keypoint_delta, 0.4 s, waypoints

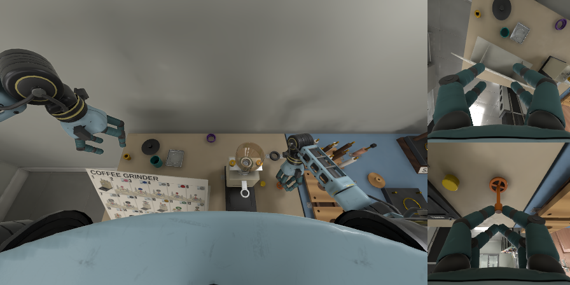R 327 710 161, 2 85 -53, 100 0 4, 8, tips 19 -12 130, 19 12 131, -19 6 130, -19 -6 130. L -297 399 215, 0 100 0, 94 0 35, 44, tips 19 30 131, 19 -30 131, -19 -31 131, -19 30 131. Base. Head 0 62. Camera 1524, 0 88 47, 100 0 0

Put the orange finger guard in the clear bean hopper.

R493453503506499500490499498t500506498i500490496m500492496r500507496 L500500500504500501496500498t500500500i500500500m500500500r500501500 B500500500 E500500
